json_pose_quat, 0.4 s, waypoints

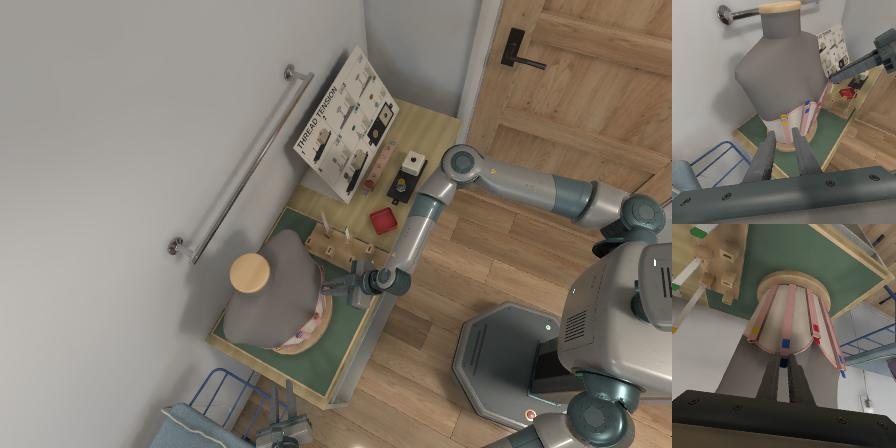R 773 128 325, 75 18 -63, -22 98 2, 14. L 781 429 366, 48 -64 -60, -78 -63 4, 30. Base. Camera 491 353 1571, 24 -32 -92, -93 -35 -13
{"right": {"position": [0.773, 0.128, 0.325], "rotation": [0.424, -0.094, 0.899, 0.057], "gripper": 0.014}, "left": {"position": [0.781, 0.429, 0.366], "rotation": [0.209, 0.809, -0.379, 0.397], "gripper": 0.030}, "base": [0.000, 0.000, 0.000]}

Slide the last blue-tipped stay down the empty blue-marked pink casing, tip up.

{"right": {"position": [0.774, 0.128, 0.319], "rotation": [0.423, -0.093, 0.899, 0.057], "gripper": 0.000}, "left": {"position": [0.781, 0.428, 0.367]}}
